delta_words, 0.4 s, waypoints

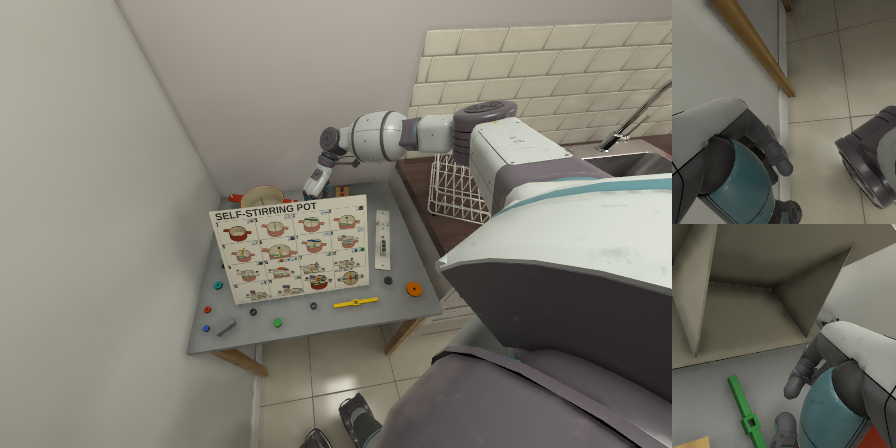R -71 663 620, -3 100 -2, -67 -3 -74, 7, tips 24 38 132, 26 78 134, 9 54 86. L -201 973 -175, 27 90 -36, 53 -45 -72, 30, tips 21 -33 153, 30 -83 154, 6 -83 155. Base. Head -36 51. Camera 1533, 0 78 63, 100 0 0

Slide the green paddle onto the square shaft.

R left 2 near 1 cw 1 close 7t500505501i501493501m500500506 L right 1 down 1 near 1 tipaway 0 open 1t500500500i500499500m500500500 B500500500
